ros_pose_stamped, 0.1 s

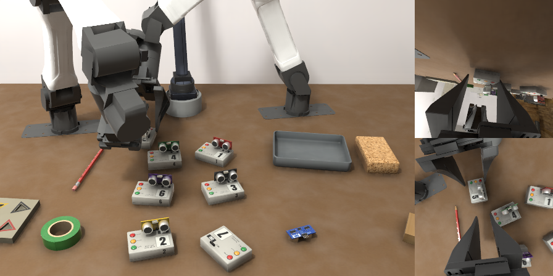R 242 -124 91, -47 14 -87, 27 96 1, 25. L 128 -108 25, 68 -20 -71, 27 96 -1, 60. Camera 1000 -105 480, -86 15 -49, 17 99 0
right_pose: {position: {x: 0.2420, y: -0.1245, z: 0.0910}, orientation: {x: -0.132, y: -0.958, z: -0.039, w: 0.252}}
right_gripper: {position: 0.0253}
left_pose: {position: {x: 0.1281, y: -0.1084, z: 0.0248}, orientation: {x: 0.126, y: 0.915, z: -0.056, w: 0.380}}
left_gripper: {position: 0.0604}

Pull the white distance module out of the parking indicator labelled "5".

right_pose: {position: {x: 0.2420, y: -0.1245, z: 0.0910}, orientation: {x: -0.132, y: -0.958, z: -0.039, w: 0.251}}
right_gripper: {position: 0.0256}
left_pose: {position: {x: 0.1282, y: -0.1059, z: 0.0176}, orientation: {x: 0.127, y: 0.915, z: -0.051, w: 0.379}}
